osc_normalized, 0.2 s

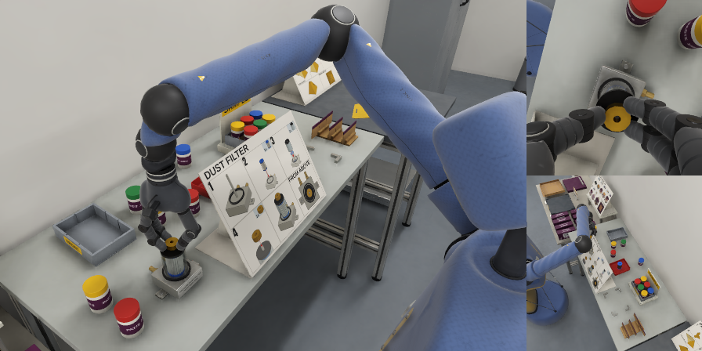R 650 146 134, 0 0 -100, 89 46 0, 19, tips 0 -21 176, 15 20 177, -15 22 178. Base. Camera 46 486 774, 56 -60 -56, -73 -69 1

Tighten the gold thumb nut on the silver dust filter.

[0.001, -0.003, 0.000, 0.006, 0.000, 0.011, 0.76, 0.000, -0.070, 0.028, 0.000, 0.051, 0.020, 0.000, 0.065, 0.022, 0.000, 0.000, 0.000]
